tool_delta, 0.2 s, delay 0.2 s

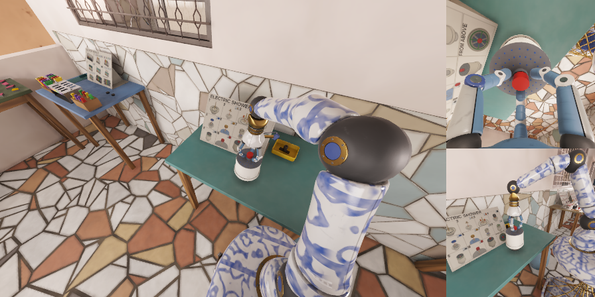R 125 534 435, 0 100 0, -49 0 -87, 38, tips 0 -27 146, 24 14 146, -24 14 147. Base. Camera 1528, 0 75 66, 100 0 0

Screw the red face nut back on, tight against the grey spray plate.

R500500500500500500491t500505500i496498500m504498500 B500500500
